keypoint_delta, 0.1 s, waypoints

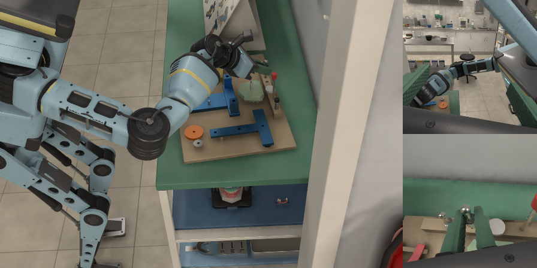R 125 901 1162, 76 57 31, 37 -1 -93, 14. L -181 541 1382, -12 7 -99, -97 18 13, 110. Camera 990, -4 70 71, 100 6 0

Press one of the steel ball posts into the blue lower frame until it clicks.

R449471446505497489495498515 L500500500
